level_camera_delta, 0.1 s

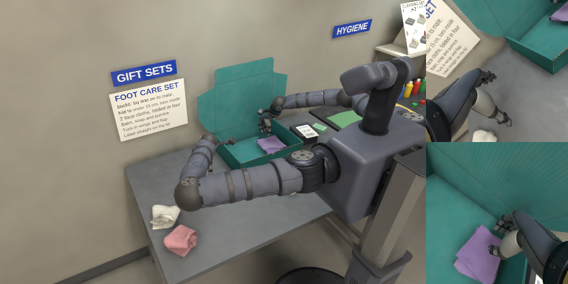R 256 923 1371, 7 99 -14, -44 16 89, 38, tips 15 20 125, 21 73 125, 4 73 125, -13 74 122, -28 76 110. L -56 846 1011, -1 100 0, 28 0 -96, 96, tips 15 13 123, 21 -106 124, 4 -106 125, -13 -107 121, -27 -101 104. Base. Camera 1809, -2 58 81, 100 3 0

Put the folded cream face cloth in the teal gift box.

R502485492500500500501t500500500i500501500m500501500r500500500l500500500 L500500500t500500500i500500500m500499499r500500500l499497498 B500500500
